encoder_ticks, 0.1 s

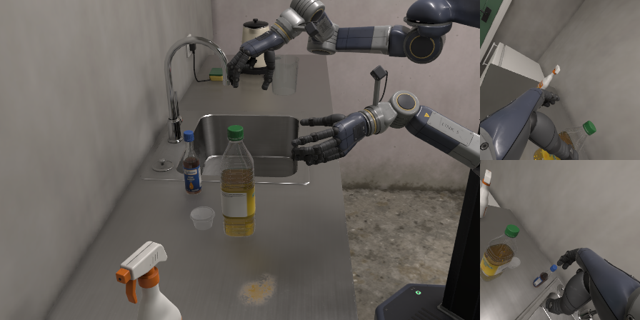R joints 64 89 -61 93 54 -80 41, 580 -382 313, 25 -9 -96, 91 -31 26, 69, tips 15 5 124, 24 89 126, 7 89 125, -10 40 66, -22 39 59. L joints -5 52 -50 82 -19 -57 137, 640 -133 277, 60 -78 -18, -79 -61 1, 96, tips 15 12 123, 21 -106 124, 3 -107 126, -12 -107 122, -28 -104 102. Torso joints 646. Camera 1326 551 729, -53 -70 -47, -79 62 -4
2774,3058,1352,3109,2659,1136,2516,69,15,5,124,24,89,126,7,89,125,-10,40,66,-22,39,59,1986,2638,1481,2986,1833,1405,3606,96,15,12,123,21,-106,124,3,-107,126,-12,-107,122,-28,-104,102,646

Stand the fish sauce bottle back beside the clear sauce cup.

2774,3058,1352,3108,2659,1135,2516,75,15,0,124,23,95,126,6,92,125,-10,39,71,-21,39,60,1986,2638,1482,2985,1833,1405,3606,96,15,12,123,21,-106,125,4,-107,126,-12,-107,122,-28,-105,102,646
